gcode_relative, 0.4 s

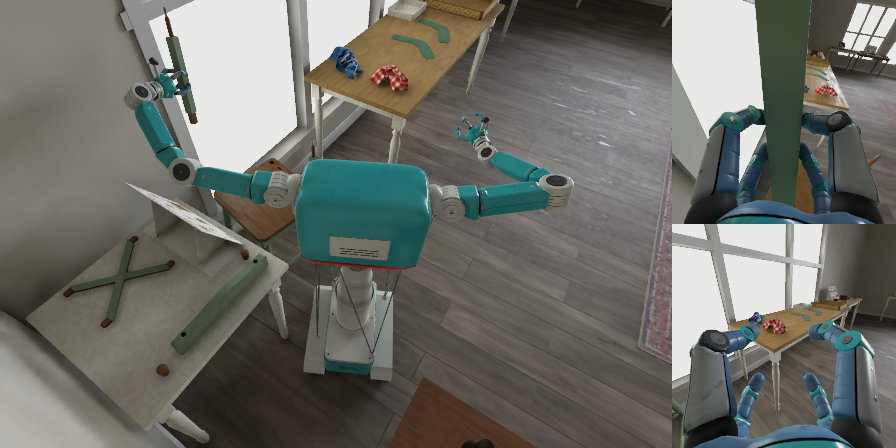R 499 -399 371, 97 26 0, 19 -68 -71, 73, tips 0 -43 123, 43 0 123, 0 43 123, -43 0 123. L 405 703 540, 93 -30 -22, -2 -63 78, 41, tips 0 26 122, 28 0 122, 0 -28 122, -27 0 122. Base. Camera -816 14 1302, 62 6 -78, 10 -100 1

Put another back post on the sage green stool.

T1 G91 G1 X0.4 Y-0.1 Z0.1
T2 G91 G1 X-0.3 Y0.0 Z0.0 A0.0 B0.0 C0.0 S26.4
T2 M100 (index) 1.0 0.0 0.0
T2 M100 (middle) 1.0 0.0 0.0
M100 (base) 29.9 4.0 -12.2
